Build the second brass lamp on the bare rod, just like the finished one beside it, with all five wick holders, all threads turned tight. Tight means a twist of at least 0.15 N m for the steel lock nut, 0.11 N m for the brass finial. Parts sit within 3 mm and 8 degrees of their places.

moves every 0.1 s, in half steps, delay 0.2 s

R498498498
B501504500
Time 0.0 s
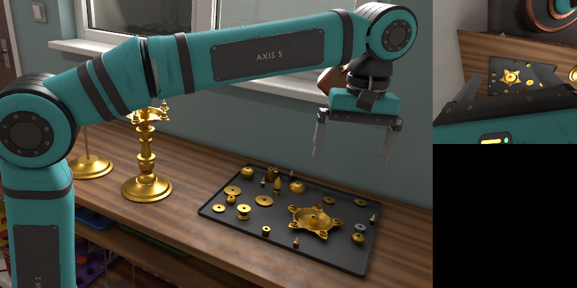C525 R567576400500600500401500513110

B505513500
B510526500
B515539500
B519549500
B522556500
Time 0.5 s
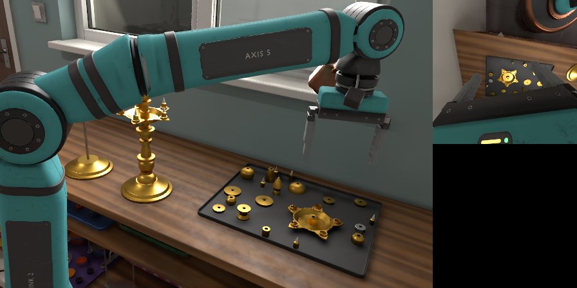C525 R556576406500600500401500513110

B524560500
B524562500
B523559500
B521553500
B517544500
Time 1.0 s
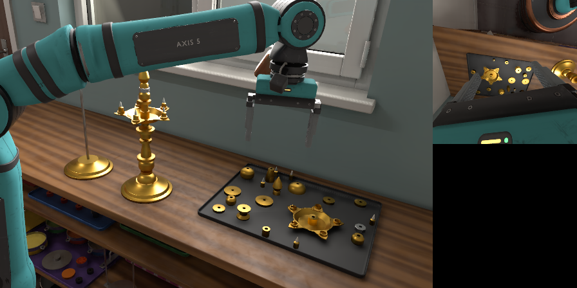C525 R530576420500600500401500513110

B513533500
B508520500
hold
hold
hold
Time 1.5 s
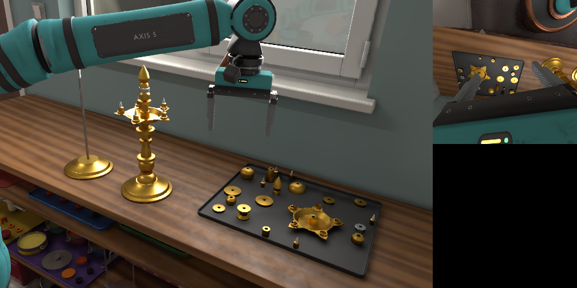C525 R517576428500600500401500513110

hold
hold
hold
hold
R505508509498512500500
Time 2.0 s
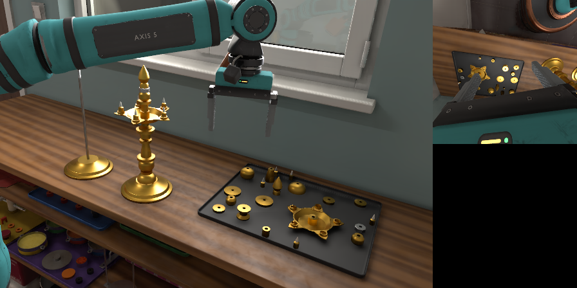C525 R517576428500600500401500513110

R517520522496524501500
R535540543494546501500
R548554560492564502500
R557566574491580504500
R563572581491586505500
R563574584492588506500
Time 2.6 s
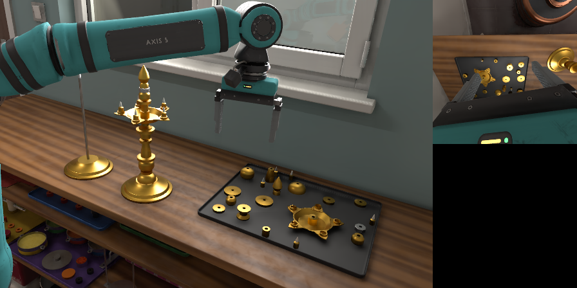C525 R524584437498600496410500544110

R563576585492588506462
R564574585491588508500
R565574586492588509500
R566574584496588511500
R568572586497588512500
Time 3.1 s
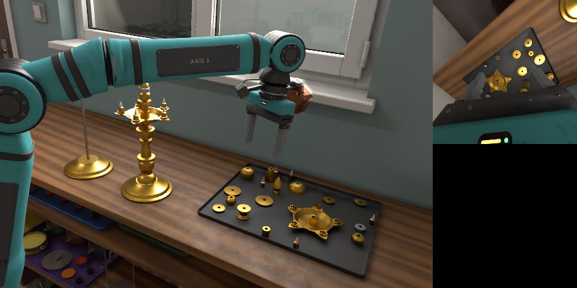C525 R538600454488599493454500589072

R569570586499588512500
R571570588500588514500
R572568588502588514500
R572568587504588516500
R572566588506588515500
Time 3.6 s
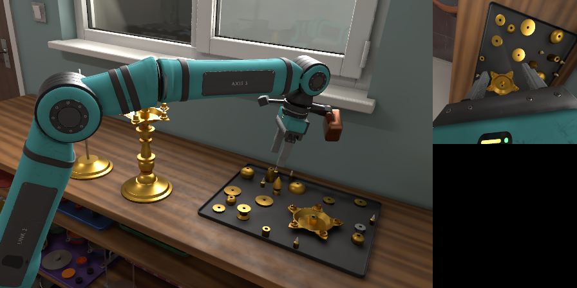C525 R551614471478598502509500600072

R571568589509588516500
R572568592511588514500
R569570591513586513500
R564574584513580509500
R554576573511568508500
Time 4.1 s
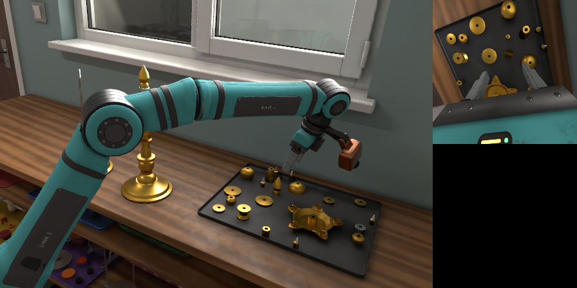C525 R566628489475594521565501576072

R536570547509546505500
R518560525506524502500
R505536506
hold
hold
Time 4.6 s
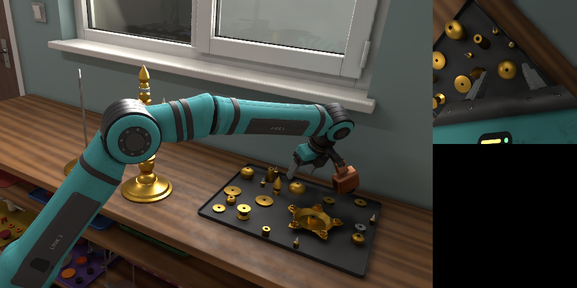C525 R575643501481592535589501546072

hold
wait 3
R497494497
R495492496
hold
hold
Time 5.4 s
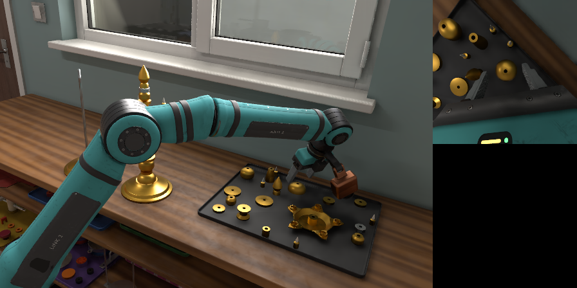C525 R575644501481591536589500546072

hold
R498516499
R498534499
R498552499
R498554499
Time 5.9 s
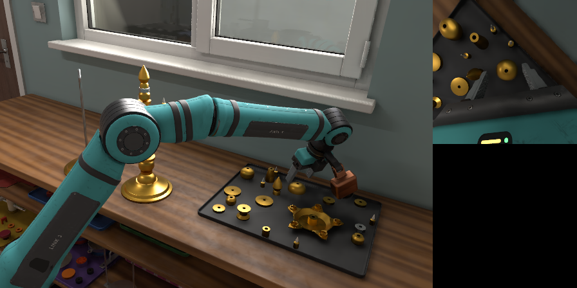C525 R575647501481591536589500546072

R498538499
hold
hold
R499496498501500498460
R499496498501500498460
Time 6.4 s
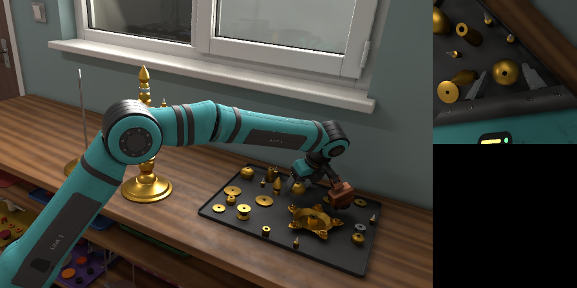C525 R575654501481591536589500546072

R499496498500500500460
R499496498500500500490
R499496498500500500490
R498496499500500500490
hold
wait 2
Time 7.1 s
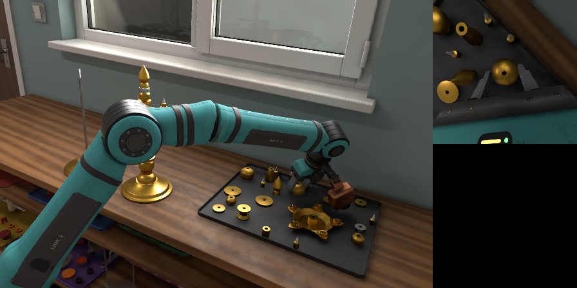C525 R575654501481591536589500546055

hold
R497478497
R496456499
R485424502501502498500
R469400506501504498500
R445384512502506501500
R426380520502506501500
R413382525502508500500
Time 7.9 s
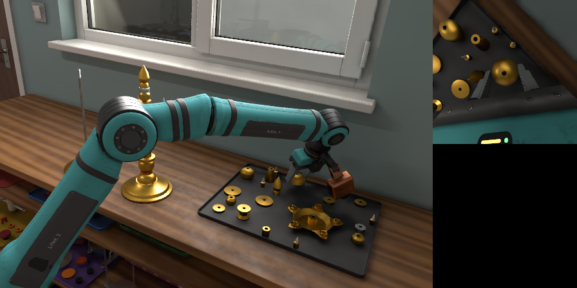C525 R571641502482592536590500544055

R405388526500508500500
R402390525500508500500
R396394525500508500500
R393396523500508500500
R390398519500510500500
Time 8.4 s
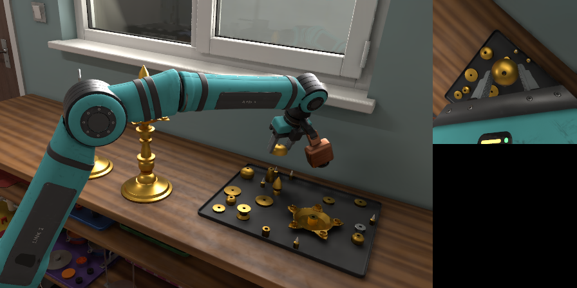C525 R553619507484592537592500539055

R387404518502510500500
R386406515502510500500
R383410513502508500500
R380412510500508500500
R376416507500508500500
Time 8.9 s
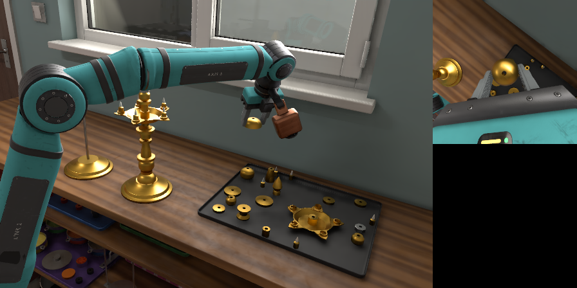C525 R528598512487591539595499532055

R373420506500508502500
R371424504500508502500
R371426503500508502500
R369430503500508500500
R368432500502508500500
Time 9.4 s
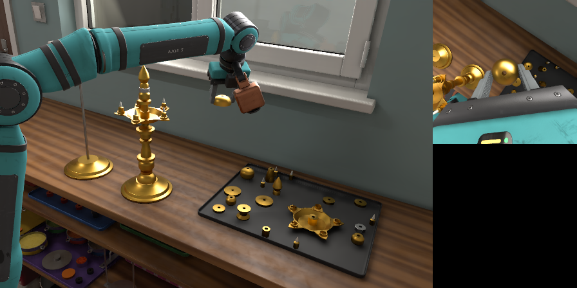C525 R505585513489592539596500527055

R366436500502508500500
R364438497502508500500
R362442497500508500500
R360446497500508500500
R360452495500508500500
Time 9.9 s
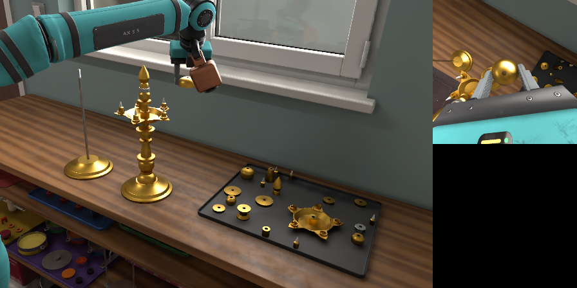C525 R478572514492591540598500521055

R358456495500508502500
R358462492500508502500
R356468492500508502500
R355474492502508500500
R353478492502508500500
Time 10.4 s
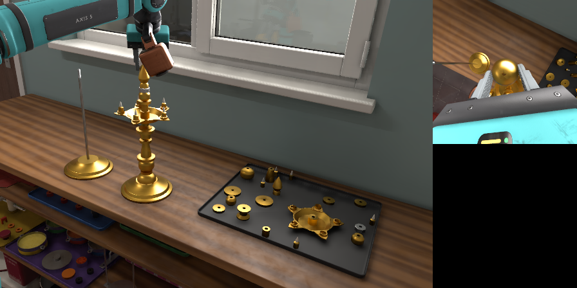C525 R449565513494592540599500514055

R355484490502508500500
R354488488500508502500
R356494488500508502500
R358498489500508502500
R376506491
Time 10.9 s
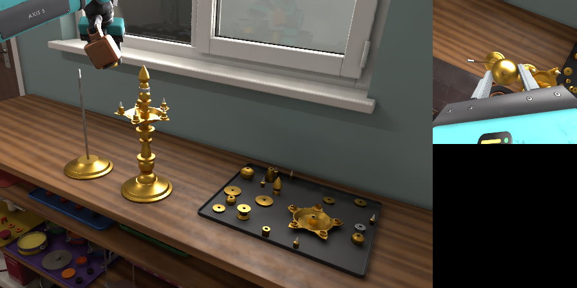C525 R417562511498592540600500507055

R398512491500504502500
R436522494
R467528497500502500500
R489522498
R498512498
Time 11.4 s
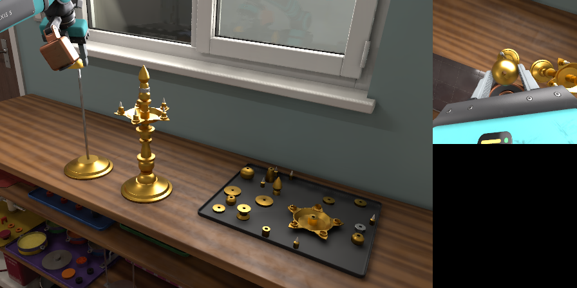C525 R401566510498592540600500504055

hold
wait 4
R502496498
hold
hold
hold
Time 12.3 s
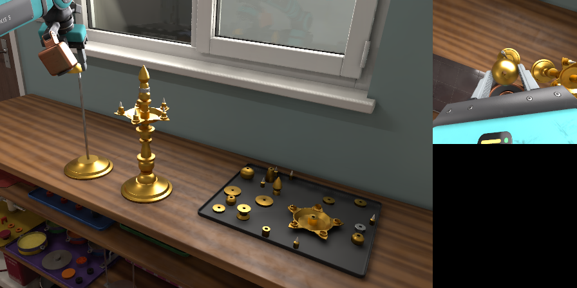C525 R401568510499592540600500504055

R499496506
R499498518
R499498539
R499498551
R501496551502500502500
R499496541
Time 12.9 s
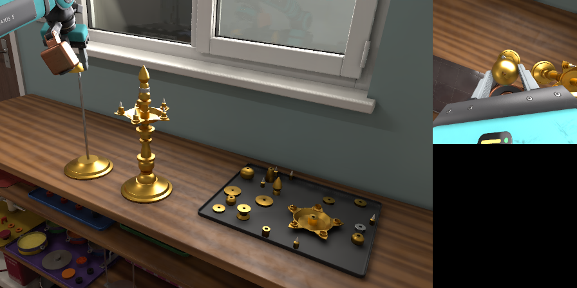C525 R401568516499592540600500504055

R500494522
hold
hold
hold
R500498500
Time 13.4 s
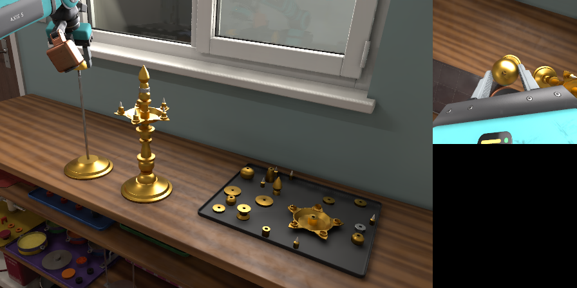C525 R401568521498591541600500504055

R500500500500500498500
R500504500
R500506498
R499508496
R499508496
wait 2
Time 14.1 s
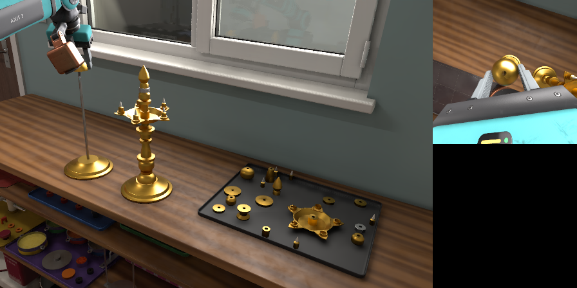C525 R401570521499591541600499504055

hold
hold
R500516498
R500540498
R500578498500500502500
R499606496
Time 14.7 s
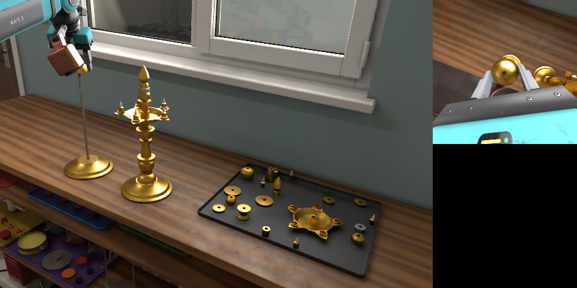C525 R401573521499591540600499504055

R499630496
R499640496
R500644498
R499646496
R499646496
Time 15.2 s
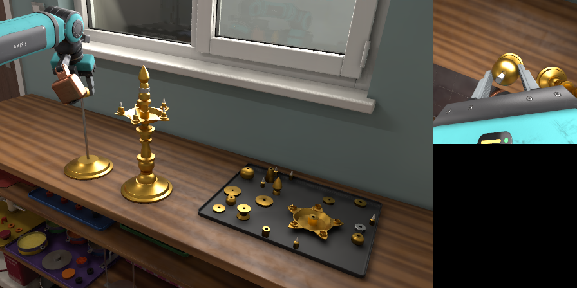C525 R401599521498591541600500504055

R499646496
R499644496500498502500
R499642496
R499626496
R499606496
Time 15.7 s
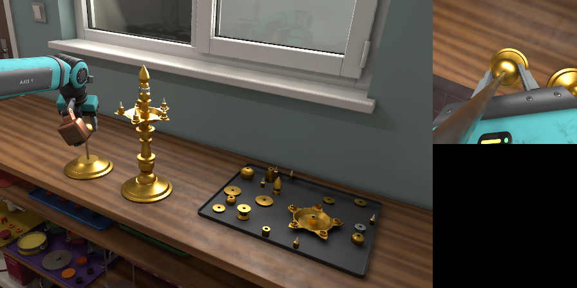C525 R401629521497591541600501505055

R499574496
R499546496
R500520498
hold
R500498498
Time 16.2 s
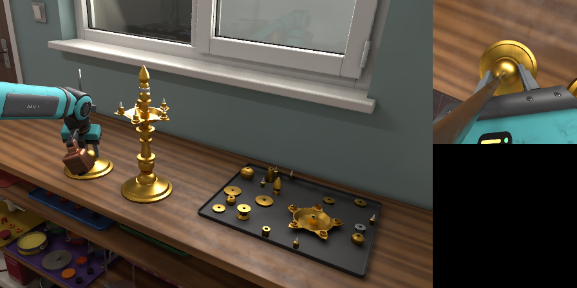C525 R401645521497591541600501505055

hold
hold
R500500498500500498517
hold
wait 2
R500488498
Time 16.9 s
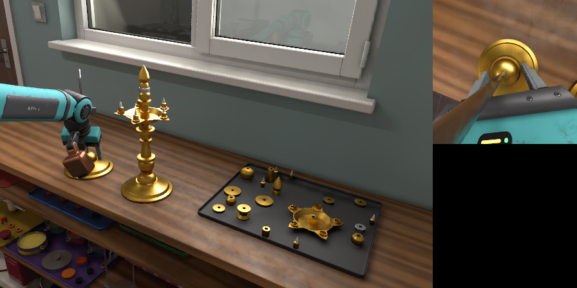C525 R401646521497591541600501505072

R500470498
R507456491
R516452477
R526456449
R531464416500502502500
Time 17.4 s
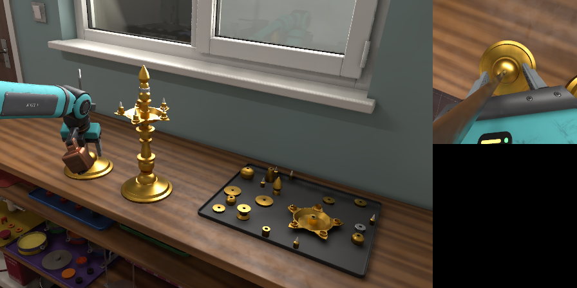C525 R401641520498591541600500505072

R532474389
R536484372502502500500
R540494367504502499500
R545500364506502499500
R548506370506504499500
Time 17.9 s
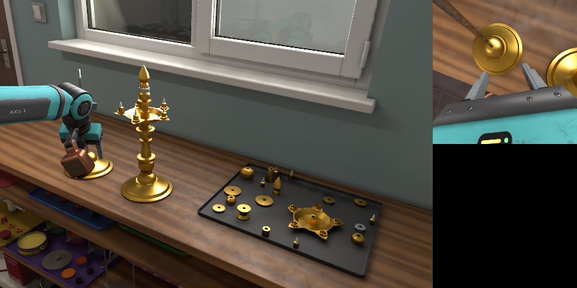C525 R408636500497591542600501504072

R550508377
R554508388504504499500
R559506400
R565506411
R572506419502502498478
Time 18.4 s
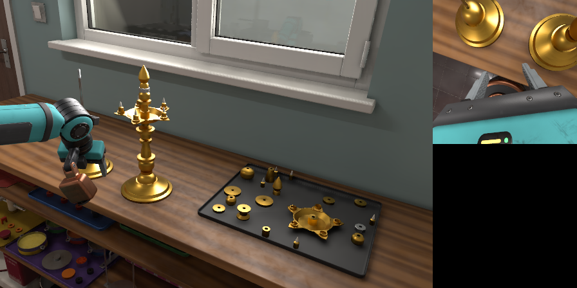C525 R419637475498589546600501503072

R584506426
R596506434
R615504445
R630504458
R642504474498502498500
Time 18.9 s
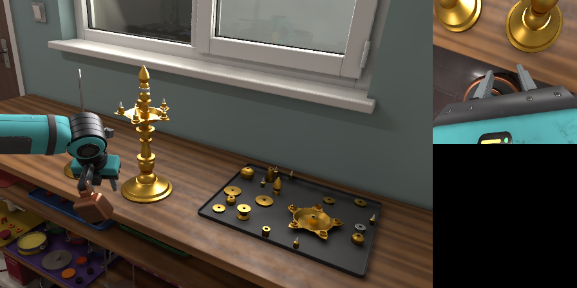C525 R435638461498588547600501502050

R645504489496502499500
R646502503496500499500
R645500514494500499500
R644500521
R642498524496500499500
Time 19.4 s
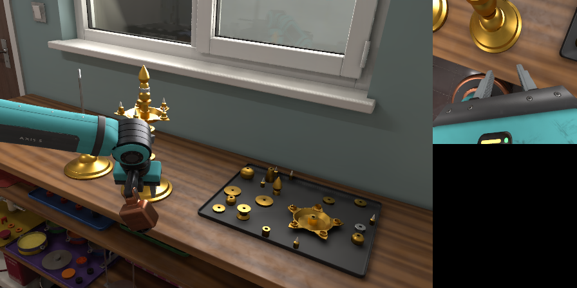C525 R464639459499589546600500502050

R642498525496498499500
R640498526495498497500
R640500527
R636504527496500499500
R616514523496500499500
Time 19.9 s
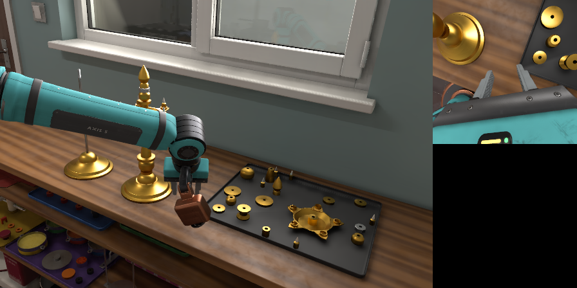C525 R493639464498591542600500504050

R593524517
R555534510
R525538504
R506528501
hold
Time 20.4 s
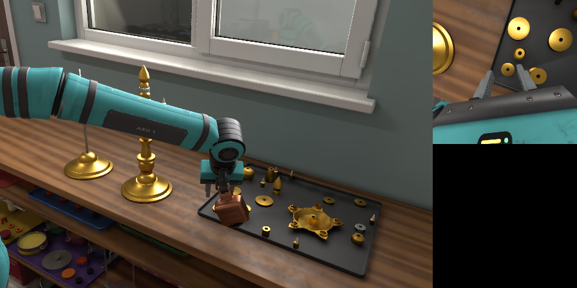C525 R511644468498592540600500504050

hold
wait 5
R496498499
hold
hold
R498496498
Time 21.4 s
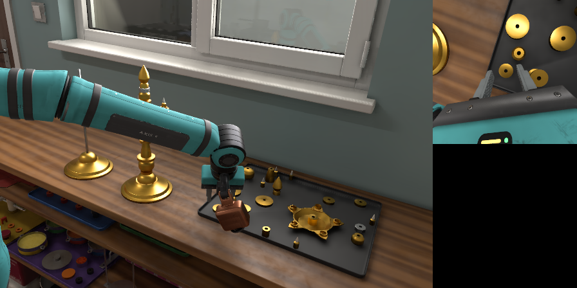C525 R511646468499591540600500504050

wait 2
R498512498
R500528500
R500542500
R500542500
R498530498
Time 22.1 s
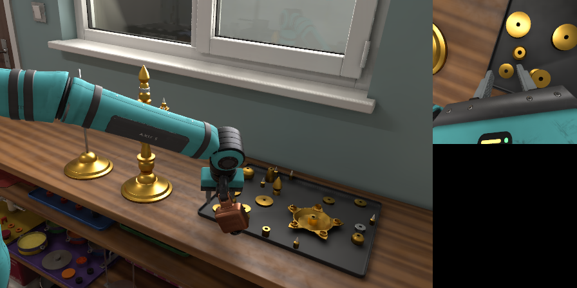C525 R511651468499591540600500504050

hold
hold
R498498498500500500460
R498496498500498500460
R498496498500498500460
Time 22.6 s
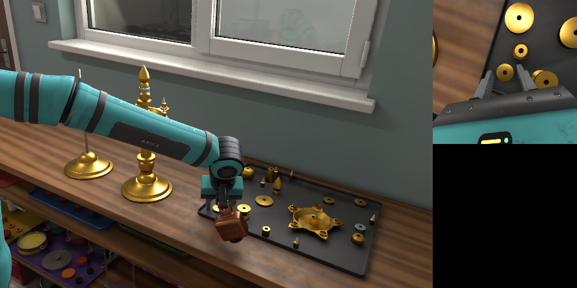C525 R511654468499591540600500504038

R498496498500500500490
R500498498500500500490
R498498498500500500490
hold
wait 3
R500478498
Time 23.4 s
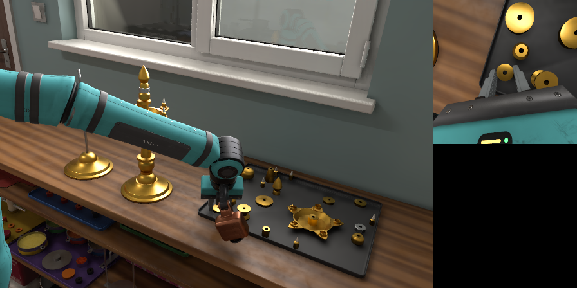C525 R511654468498592540600500504035

R498456498
R487422498
R473396495
R456378491
R439372488
R429372488
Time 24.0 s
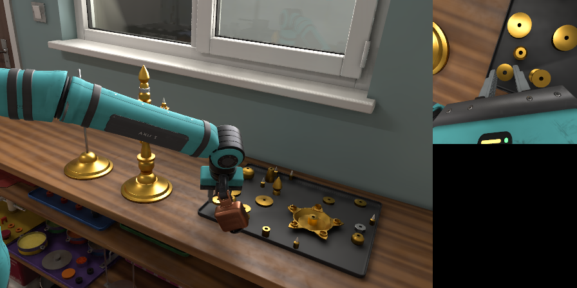C525 R509642468498592540600500504035

R423374487
R419378488
R417378488
R413380491
R412380495
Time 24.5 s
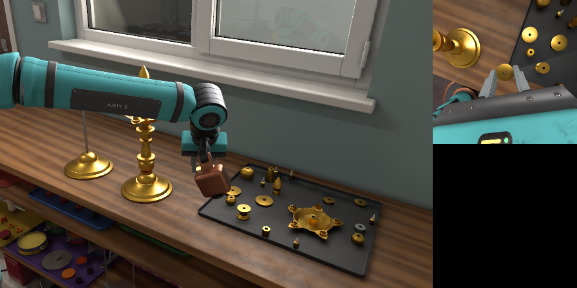C525 R493615465499592540600500504035

R409384500
R407386502
R404388506
R401390513
R397398524
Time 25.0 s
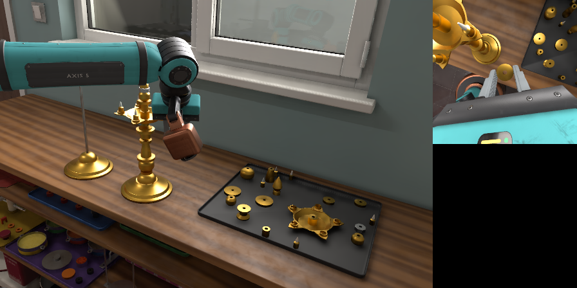C525 R477593465499592540600500504035

R392406535
R390420547
R389432560
R389448572
R388460582
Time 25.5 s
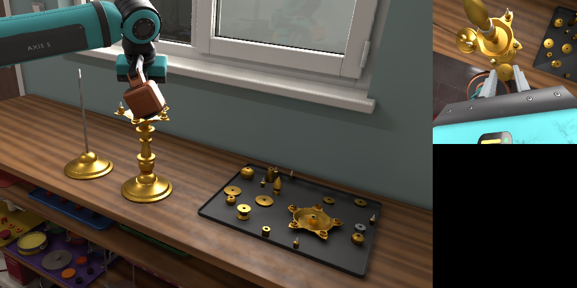C525 R456574471499592540600499504035

R390470590
R393476596
R393480600
R393480600
R394482602
